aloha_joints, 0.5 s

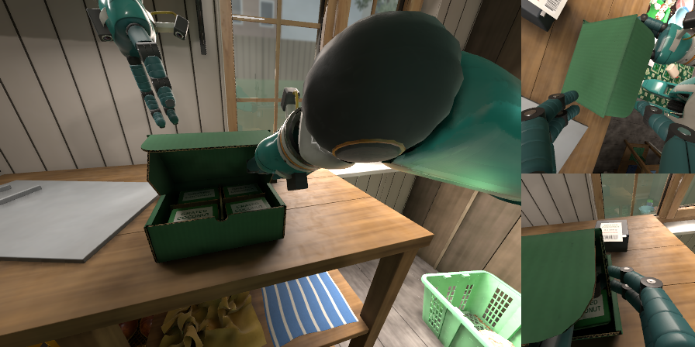R joints 57 41 -58 133 -2 -99 168, 490 -97 122, 86 1 -52, -1 -100 -2, 0, tips 0 -7 144, 12 6 146, -12 8 146. L joints 112 51 -81 79 -56 85 -108, 505 69 231, -24 -28 -93, -89 -31 32, 82, tips 0 50 146, 12 -50 146, -12 -49 147. Torso joints 445. Base. Head -11 23. Camera 195 -18 241, 90 -18 -39, -20 -98 0
[1.949, 0.893, -1.414, 1.382, -0.984, 1.488, -1.882, 0.65, 0.000, 0.050, 0.146, 0.012, -0.050, 0.146, -0.012, -0.049, 0.147, 0.997, 0.722, -1.005, 2.328, -0.040, -1.729, 2.933, 0.00, 0.000, -0.007, 0.144, 0.012, 0.006, 0.146, -0.012, 0.008, 0.146, 0.445, 0.000, 0.000, 0.000, -0.198, 0.398]

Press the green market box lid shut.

[1.918, 0.625, -1.392, 1.117, -0.974, 1.606, -2.138, 0.65, 0.000, 0.050, 0.146, 0.012, -0.050, 0.146, -0.012, -0.049, 0.147, 0.998, 0.722, -1.005, 2.323, -0.039, -1.723, 2.932, 0.00, 0.000, 0.015, 0.131, 0.012, -0.012, 0.136, -0.012, -0.012, 0.135, 0.445, 0.000, 0.000, 0.000, -0.197, 0.398]
